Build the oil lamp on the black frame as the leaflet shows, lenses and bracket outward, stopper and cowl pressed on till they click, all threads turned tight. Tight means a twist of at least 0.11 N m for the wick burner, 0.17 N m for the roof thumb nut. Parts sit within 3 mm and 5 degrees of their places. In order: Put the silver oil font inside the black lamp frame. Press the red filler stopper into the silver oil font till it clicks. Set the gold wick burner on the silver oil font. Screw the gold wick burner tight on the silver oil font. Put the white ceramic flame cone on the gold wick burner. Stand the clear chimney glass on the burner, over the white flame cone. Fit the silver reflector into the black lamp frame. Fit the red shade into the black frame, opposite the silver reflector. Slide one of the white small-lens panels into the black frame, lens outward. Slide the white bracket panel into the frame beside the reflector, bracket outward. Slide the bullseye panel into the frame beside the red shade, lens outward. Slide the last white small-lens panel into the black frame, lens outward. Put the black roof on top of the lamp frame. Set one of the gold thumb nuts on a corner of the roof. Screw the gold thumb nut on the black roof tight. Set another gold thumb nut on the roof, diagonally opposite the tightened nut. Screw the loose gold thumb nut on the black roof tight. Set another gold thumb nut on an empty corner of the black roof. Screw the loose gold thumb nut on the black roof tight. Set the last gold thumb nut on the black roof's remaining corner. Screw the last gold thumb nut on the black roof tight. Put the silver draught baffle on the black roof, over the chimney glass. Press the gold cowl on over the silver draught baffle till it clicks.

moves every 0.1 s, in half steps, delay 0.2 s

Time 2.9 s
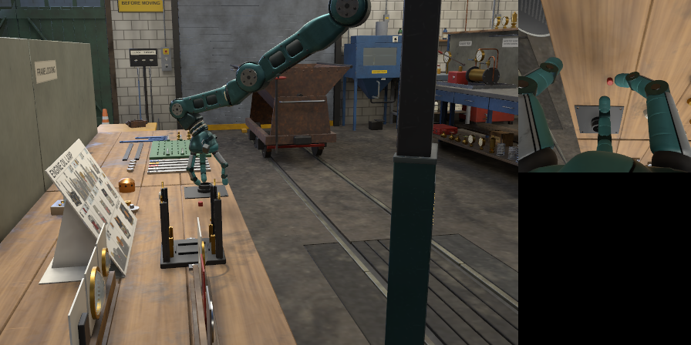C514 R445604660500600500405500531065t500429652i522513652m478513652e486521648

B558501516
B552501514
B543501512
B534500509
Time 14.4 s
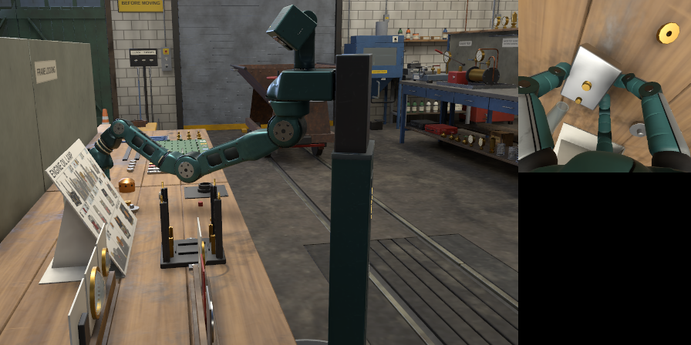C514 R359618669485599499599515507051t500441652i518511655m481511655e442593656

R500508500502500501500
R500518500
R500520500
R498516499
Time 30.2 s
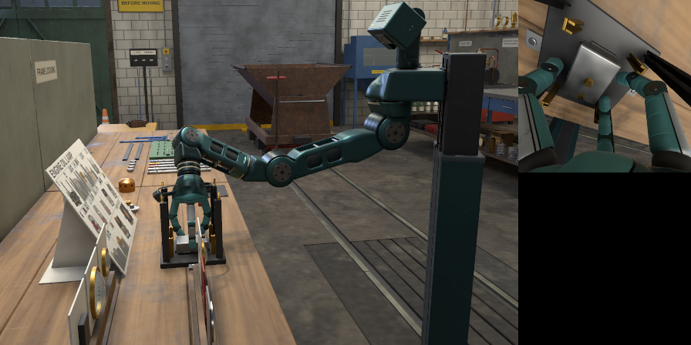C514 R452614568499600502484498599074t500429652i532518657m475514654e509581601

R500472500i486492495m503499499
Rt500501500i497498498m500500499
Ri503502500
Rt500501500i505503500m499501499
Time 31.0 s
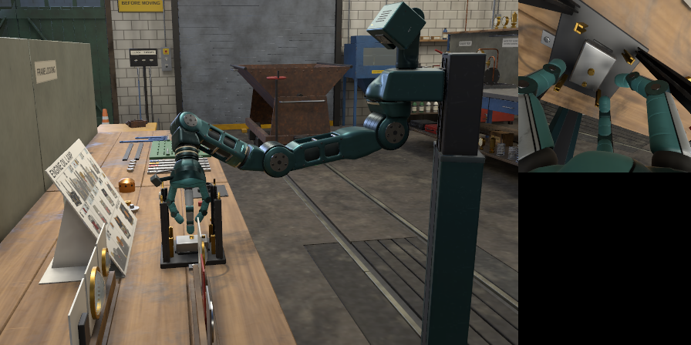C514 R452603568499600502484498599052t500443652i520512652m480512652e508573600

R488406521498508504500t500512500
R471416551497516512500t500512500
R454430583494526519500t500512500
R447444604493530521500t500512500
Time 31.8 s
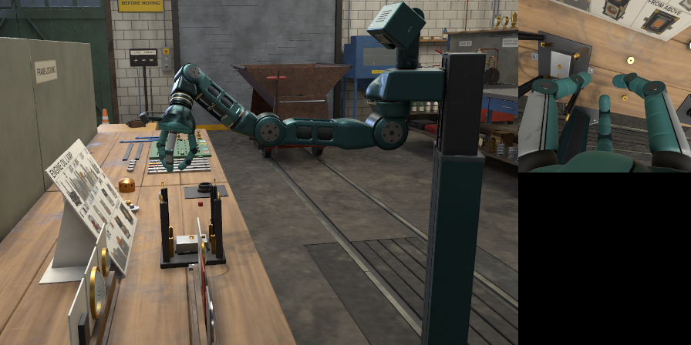C514 R437574597482598498515505599031t500473653i519511652m480511652e504556619

R486480630497534501500t500503499i497498499m503498499
R499492631498534499500t500514495i487493493m513493493
R512498630499536497500t500502501i503502501m497502502
R524508627497536492500t500497502m493504503
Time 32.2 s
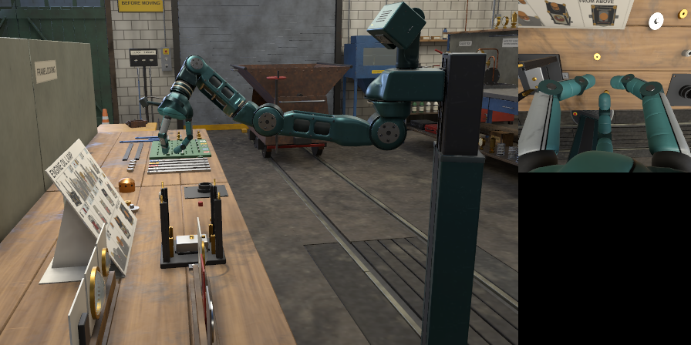C514 R433570626480598501540507592016t500480651i513507650m487507650e505552634

R534516625497534488500
R545524621495534482500
R550532614494534480500
R544550592495528482500
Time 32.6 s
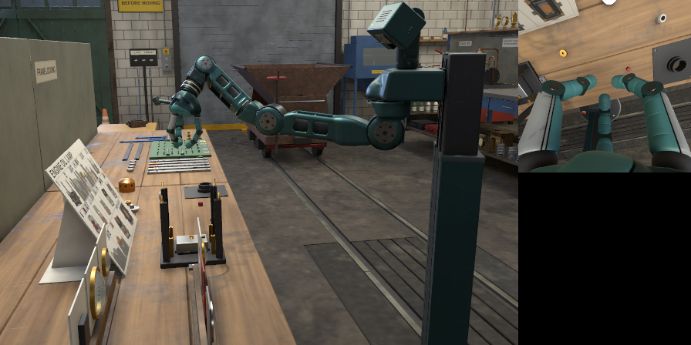C514 R440573654490599502563505577027t500478652i519511653m481511652e508554649

R534574566497520488500
R518602534499512493500
R506620511
R499616502
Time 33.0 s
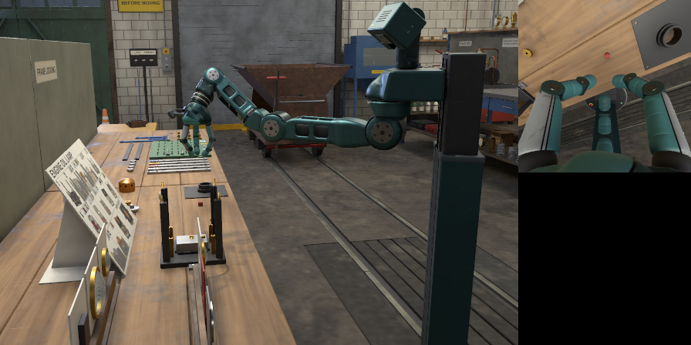C514 R447592669500600499575500566028t500478653i519511653m481511653e512566658

R500596500
R501554498
hold
R498498499
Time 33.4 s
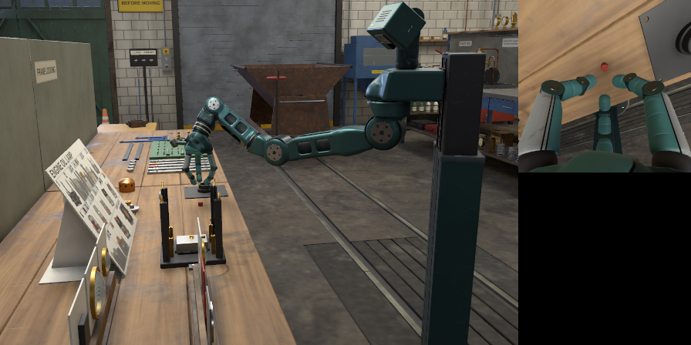C514 R447609669500600500575500566028t500478653i519511653m481511653e514582657

hold
hold
R499530502
R497560501
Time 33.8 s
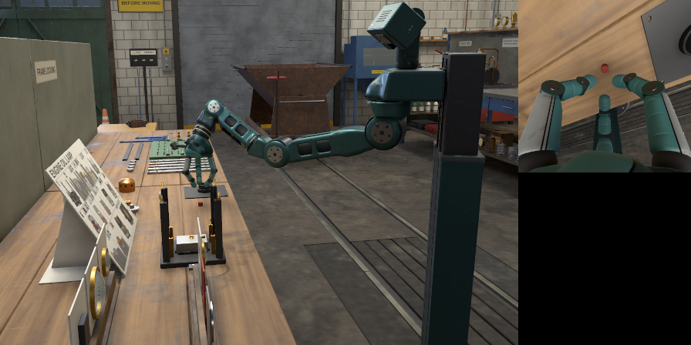C514 R447610669500600500575500566028t500478653i519511653m481511653e514582657

R500568500
R500558500
R500542500
R500524500
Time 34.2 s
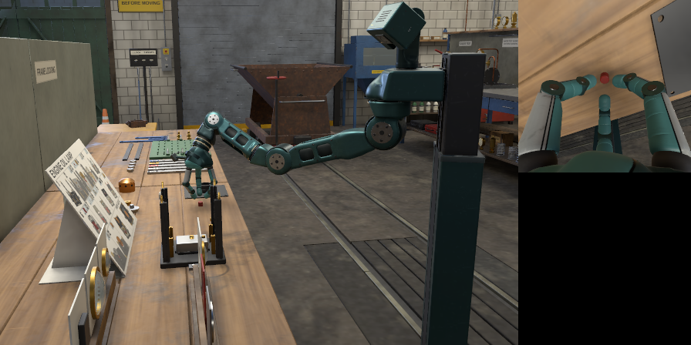C514 R447622669500600500575500566028t500478653i519511653m481511653e516589656

R500510500
R500504500
hold
hold
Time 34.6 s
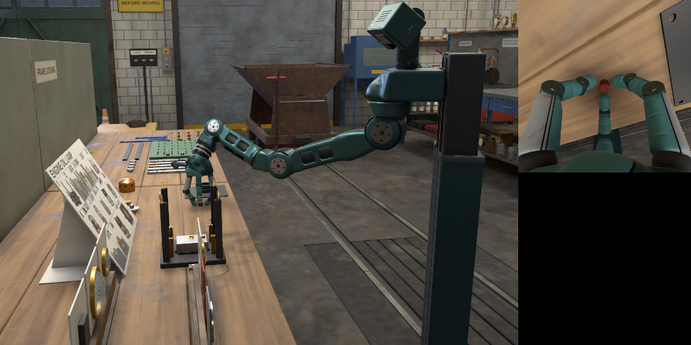C514 R447626669500600500575500566028t500478653i519511653m481511653e517591655

Rt500503500i497498500m503498500
Rt500505500i495497500m505497500
Rt500505500
Rt500505500i495497500m505497500
Rt500505500i495497500m505497500
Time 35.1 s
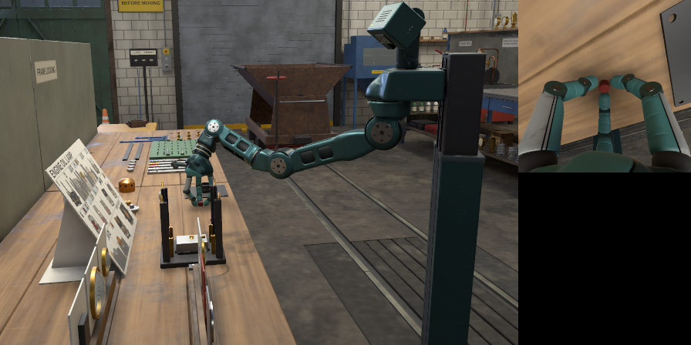C514 R447626669500600500575500566019t500482653i515509653m484509653e517591655

Rt500505500i495497500m505497500
Rt500501500i498499499m502499499
Rt500512493i484491489m516491489
Rt500523485i471483477m529483477
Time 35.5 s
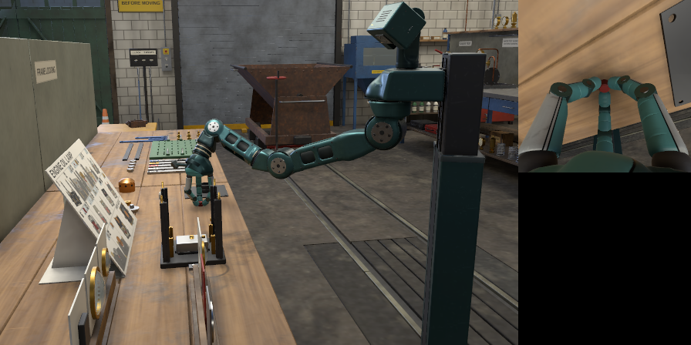C514 R447625669500600500575500566013t500485653i512507654m487507654e517591655

Rt500530479i464479467m536479467
Ri466480469m535480469
Rt500528481
hold
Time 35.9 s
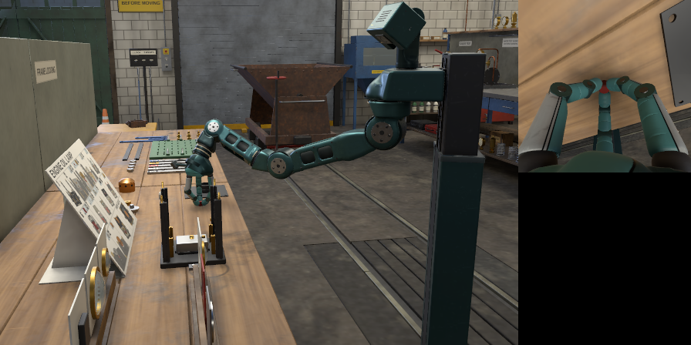C514 R447626669500600500575500566009t500487651i510506652m488507652e517591655

hold
R491468481502498501500
R482436457502494501500
R472424431500492500500
R466428410500490500500
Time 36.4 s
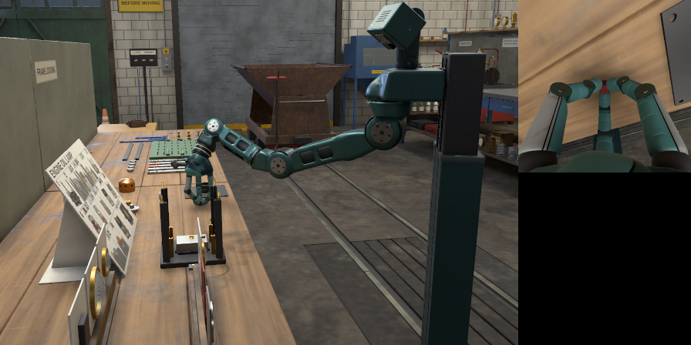C514 R445619665499600501574500567009t500487651i510506651m488507652e514587653

R466432399500488500500
R470436395500486500500
R476442391500486500500
R482446387500486500500
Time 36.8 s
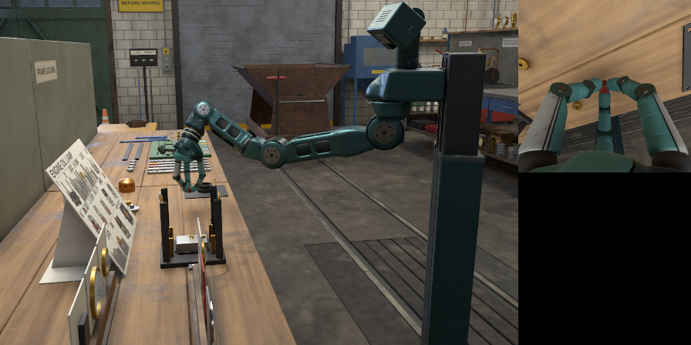C514 R438604643500600501567500574008t500487651i510506651m488507652e508576642

R491452382500484500500
R501458380498484499500
R512466380498486499500
R521470380499486502500
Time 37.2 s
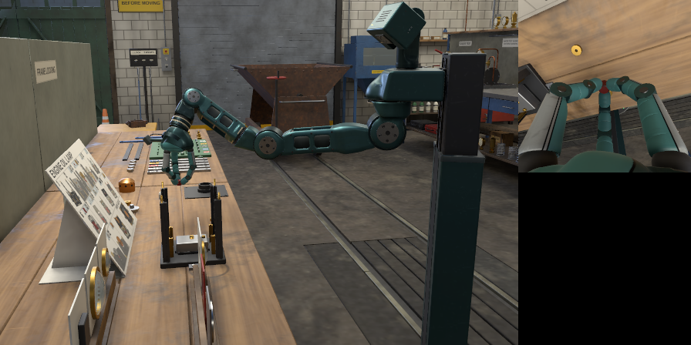C514 R437593618500600501558500581008t500487651i510506651m488507652e504568628

R531478380500484500500
R539484382500484500500
R549492384500484500500
R559498388498484499500
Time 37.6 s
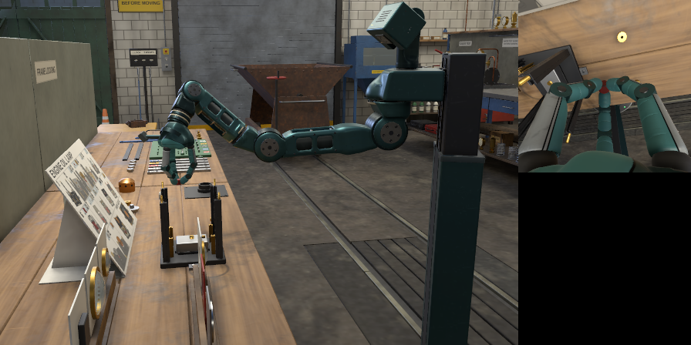C514 R444588591499600501549500587008t500487651i510506651m488507652e505570613

R562504394498484499500
R562516405501486498500
R545546434501490498500
R524574465498494499500
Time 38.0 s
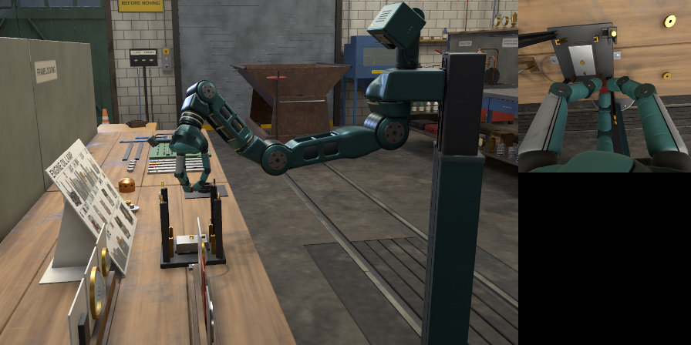C514 R456588571499600500539500592008t500487651i510506651m488507652e509578598

R510586487
R502582496i467481471m535479468
R499550502501500498500
R499518502
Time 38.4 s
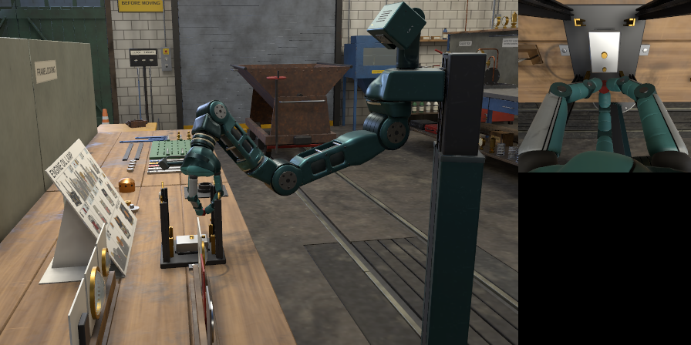C514 R461604563499600500536500593008t500487651i510506651m488507652e515592596

hold
hold
R501510503
R502520501
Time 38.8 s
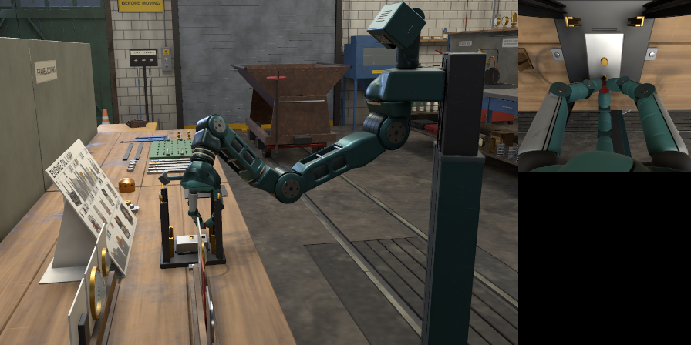C514 R461609564500600501536500593008t500487651i510506651m489507652e515593597

R500520500
R498516499499498502500
R500516500
R502516501
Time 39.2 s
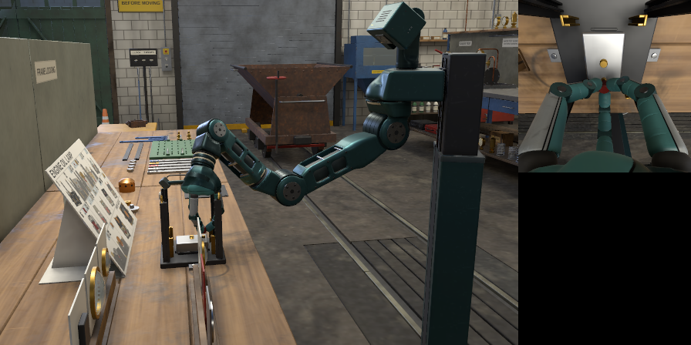C514 R461612564500600500535500594008t500487651i510506651m489507652e516596597

R500510500
hold
hold
R500508500
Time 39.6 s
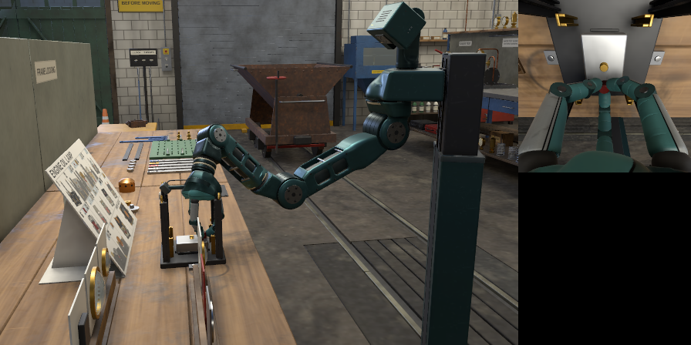C514 R461615564499600500535500594008t500487651i510506651m489507652e517597597

R500514500
R500518500
R500524500m534479469
hold
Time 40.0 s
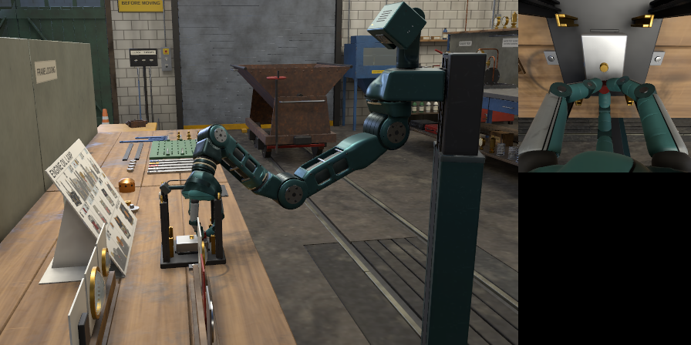C514 R461615564498600500535501594008t500487651i510506651m489507651e517598597

Ri466480469
hold
hold
R499506502
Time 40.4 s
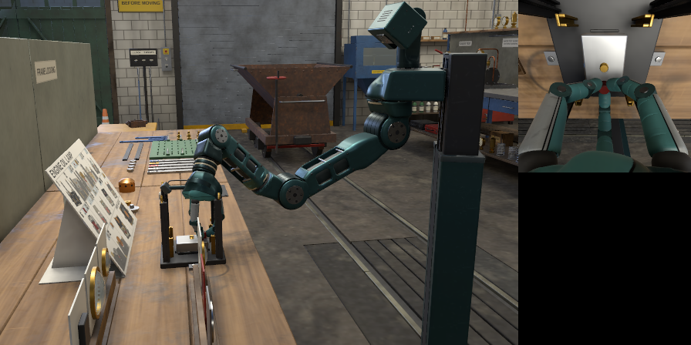C514 R461615564498600499535501594008t500487651i510506651m489507651e517598597

R500492500
R498490499
hold
hold
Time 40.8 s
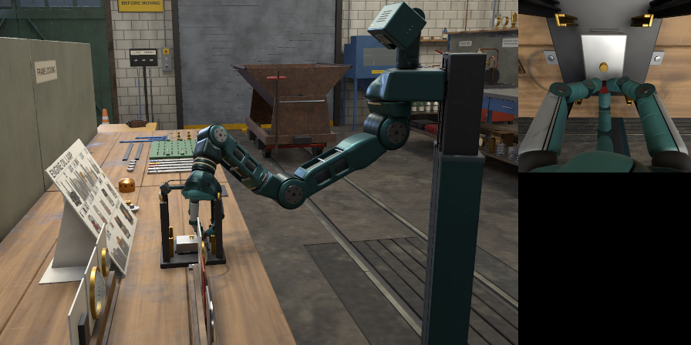C514 R461614564499600500535500594008t500487651i510506651m489507651e517597597

hold
R500498500
R500496500
hold
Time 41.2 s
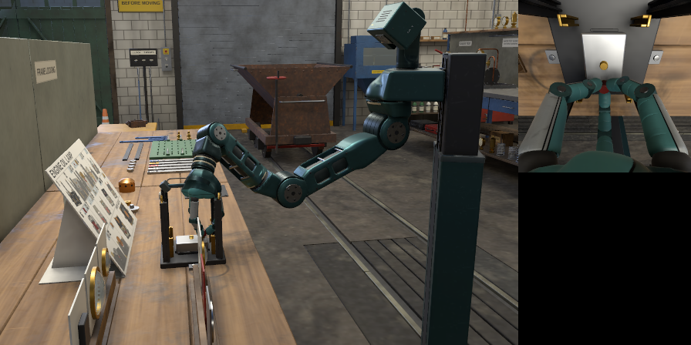C514 R461614564499600500535500594008t500487651i510506651m489507651e516597597

hold
hold
hold
R500496500
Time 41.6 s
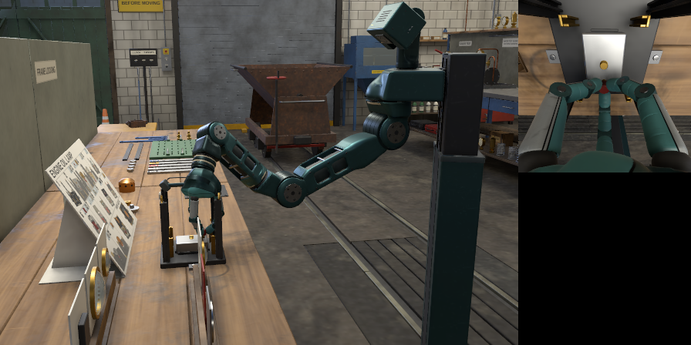C514 R461613564499600500535500594008t500487651i510506651m489507651e516596597

R500492500
hold
hold
hold
R500502500499502497500
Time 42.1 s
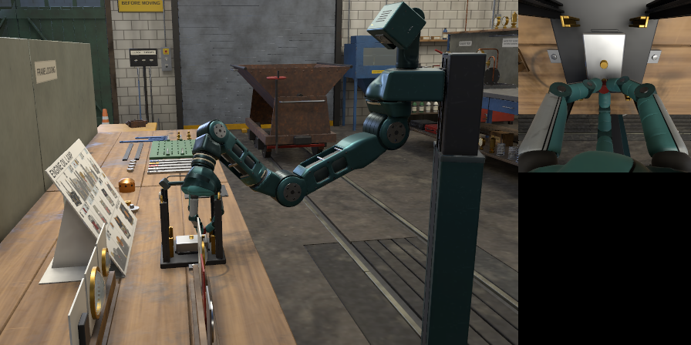C514 R461612564499600500535500594008t500487651i510506651m489507651e516596597

R499506502
R499512502
R502518501
R500512500
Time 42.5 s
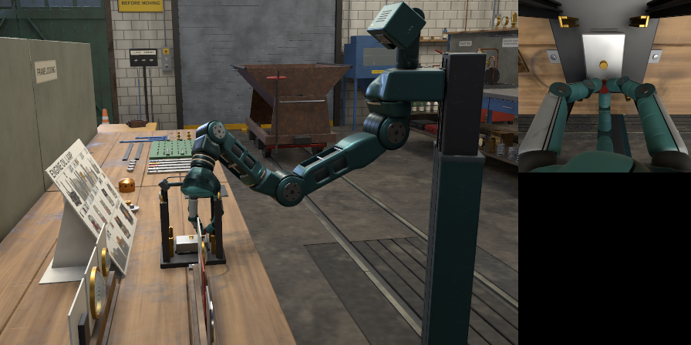C514 R461614564501600500536500593008t500487651i510506651m489507651e516596597

R500506500
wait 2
R500510500
R500516500
R500524500
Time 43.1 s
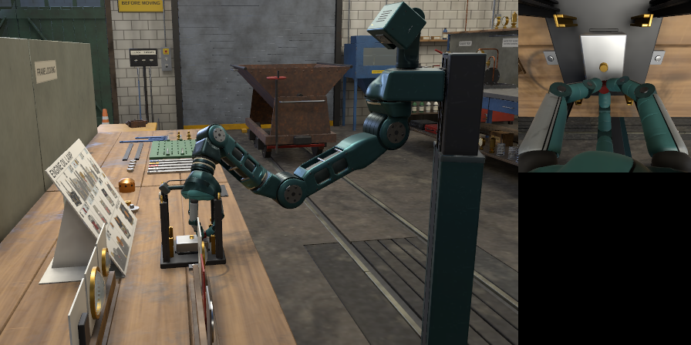C514 R461615564500600499536500593008t500487651i510506651m489507651e517597598

R500530500
R500530500
hold
hold
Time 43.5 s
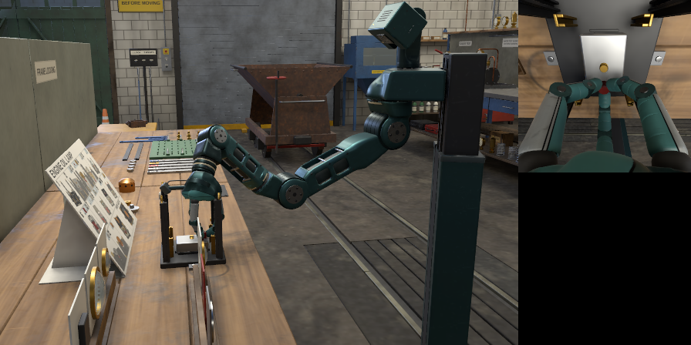C514 R461616564499600499536501593008t500487651i510506651m489507651e517598598

R500508500
R500494500
R498492499
R500492500
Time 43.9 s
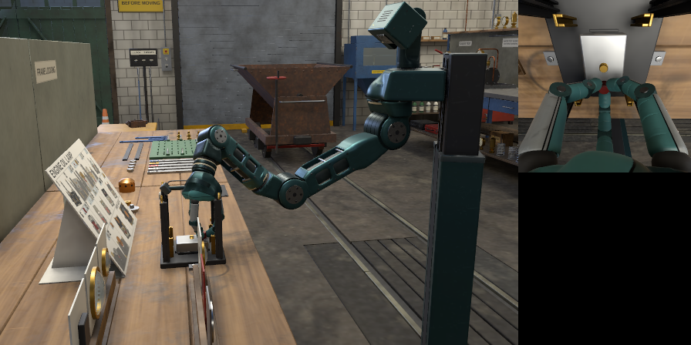C514 R461615564500600499536501593008t500487651i510506651m489507651e517597598

hold
hold
hold
R500502500
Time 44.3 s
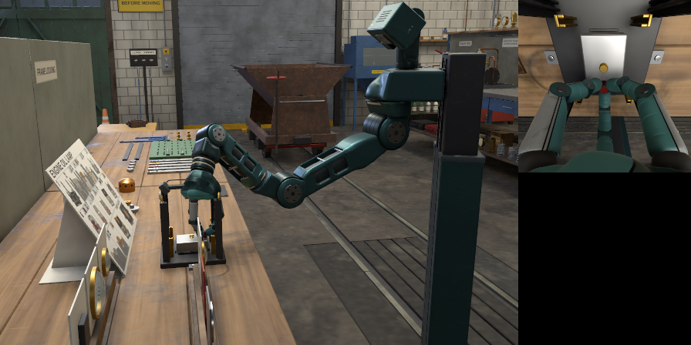C514 R461614564500600500536500593008t500487651i510506651m489507651e516597598

R500504500
hold
hold
Rt500522487i473484479m528484479
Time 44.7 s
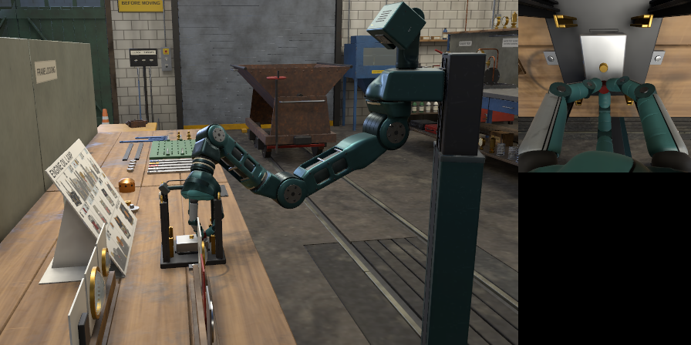C514 R461615564500600500536500593008t500487651i510506651m489507651e517597598

R502498501t500508496i490494494m510494494
Rt500499500i501500500m500500501
Rt500499500m499500500
Rt500499499i501500499m499501499
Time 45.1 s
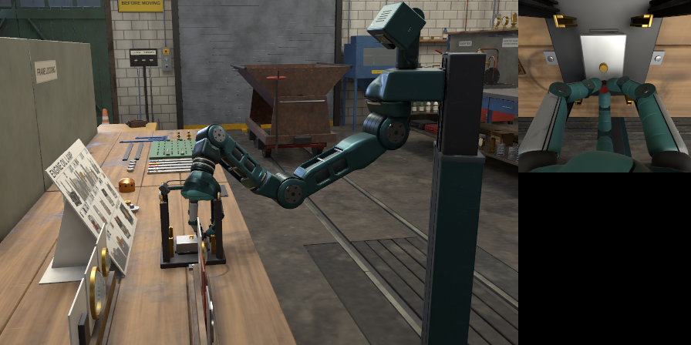C514 R461615564500600500536500593011t500485652i511507652m487507652e517597598

Rt500498499i501501499m499501499
Rt500496500i505503500m496502500
Rt500495500i506503500m495503500
Rt500497501i505503501m496502501
hold
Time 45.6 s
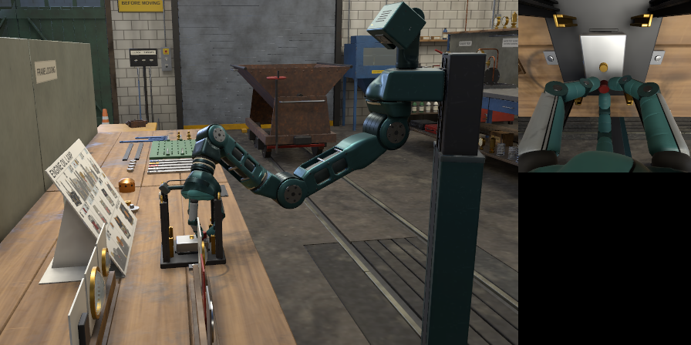C514 R461615564500600500536500593021t500480652i516509651m483510652e517597598

Rt500499501
hold
hold
R500460500t500495500i505503500m496502500
R500416500t500489500i509505500m491505500
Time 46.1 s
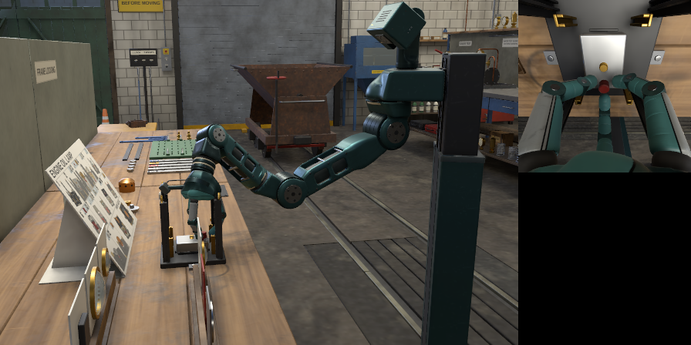C514 R461615564500600500536500593026t500479652i518511652m481511653e517597598

R498390504500502500500t500488500i511506500m489506500
R494384513500506500500
R480396539499516502500
R465420570501528503500
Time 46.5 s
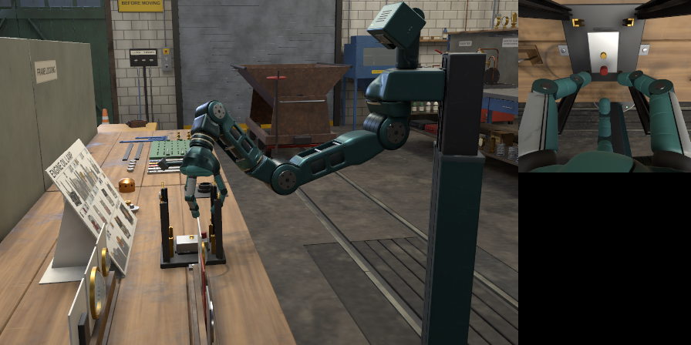C514 R460590566500600499539501592051t500466653i529517652m471517653e511582596

R451442594500540504500
R446458607498544505500
R443476613498546505500
R441494612498546505500
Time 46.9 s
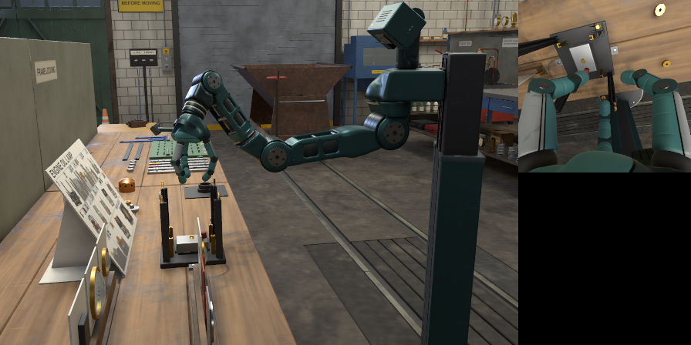C514 R450579584497600499561502579052t500466653i530517652m470517653e506571606

R442518610498544505500
R446540607498542505500
R448558602498540505500
R451570596498536505500
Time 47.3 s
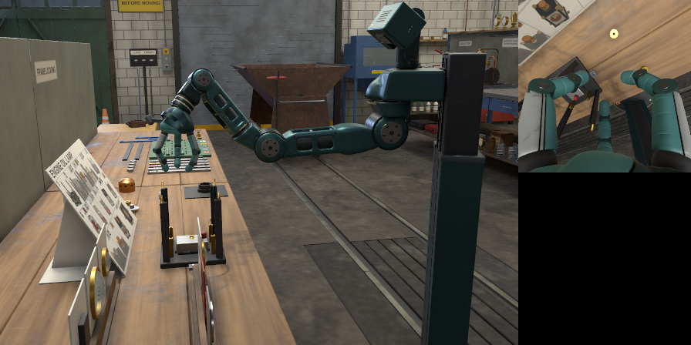C514 R437582608494600498584506554052t500466653i530517652m470517653e504570620

R452580588498534505500
R456586583498532505500
R460582574498528505500
R468570562498522505500
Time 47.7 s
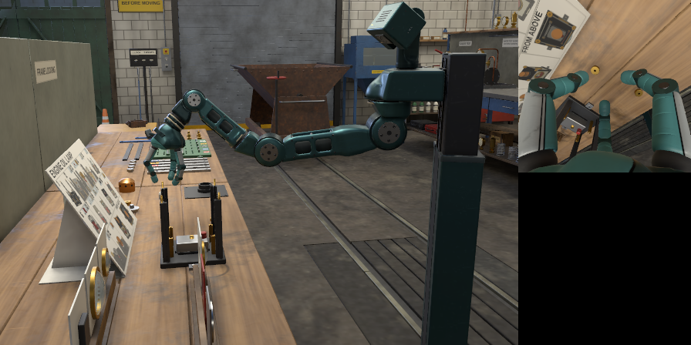C514 R426599628490600498595510530052t500466653i530517652m470517653e506575629

R482542536498512504500
hold
hold
R499500497502500501500
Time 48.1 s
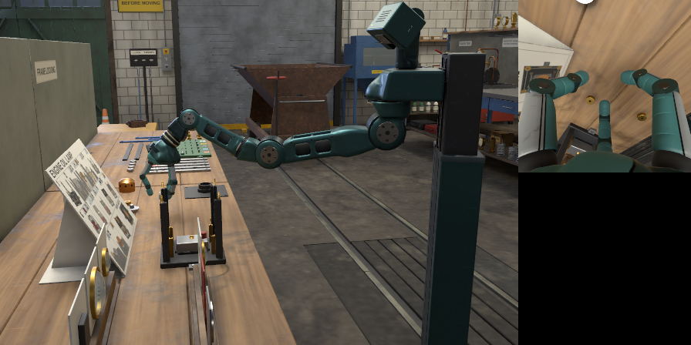C514 R421608636488599497597512520052t500466653i530517652m470517653e506577633

hold
hold
B500500499
B500500491
B500500476
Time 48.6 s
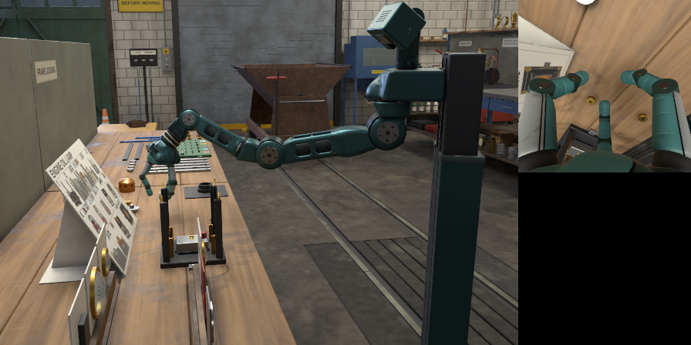C514 R421608636488599498597512520052t500466653i530517652m470517653e506577633

R501500503 B500500460
R502500505 B500500447
R502500505 B500500437
B500500432
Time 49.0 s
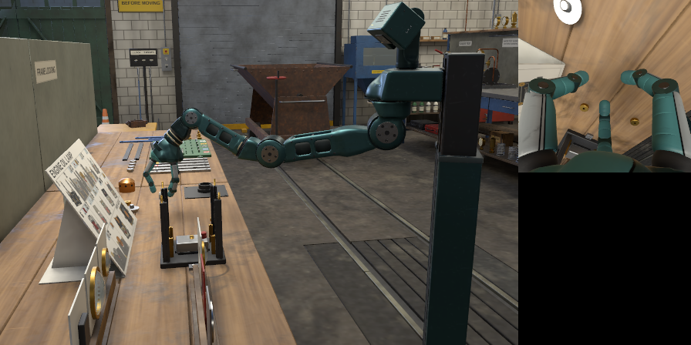C514 R424608652488599499599512511052t500466653i530517652m470517653e509578644

B500500432
R500498500 B500500437
B500500446
B500500458
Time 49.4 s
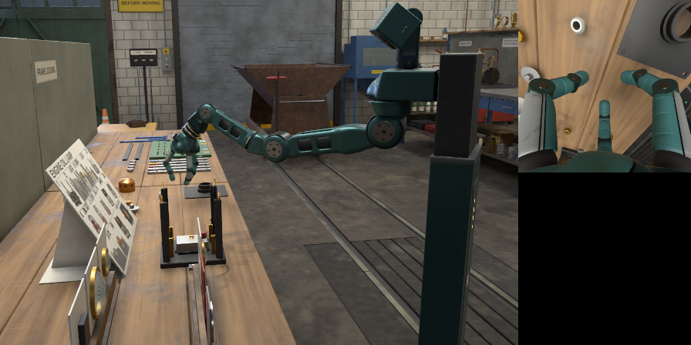C514 R436608694488599502599512489052t500466653i530517652m470517653e516577664

R499500497 B500500472
R497500497
R496500494 B505500499
B514500502
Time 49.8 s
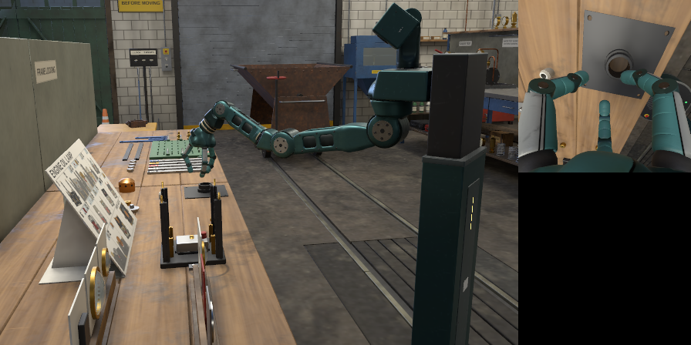C514 R444608709488599502597512480053t500466653i530517652m470517653e521577673

B524500501
B533500500
B541500500
B549500500
